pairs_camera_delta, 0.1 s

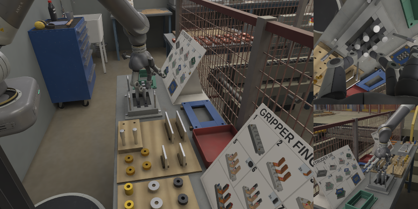R -60 -82 1004, 8 82 57, 59 -50 63, 21, tips 0 -23 176, 30 121 160, 0 21 178, -30 121 160. Base. Camera 1427, -4 -85 -53

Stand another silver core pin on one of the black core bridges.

grip=+1 thumb thumb_x=+0 thumb_y=+0 thumb_z=+0 index index_x=+0 index_y=+3 index_z=-3 middle middle_x=+0 middle_y=+0 middle_z=+0 ring ring_x=+0 ring_y=+3 ring_z=-3 | base forward=+0 left=+0 turn_left=+0.0
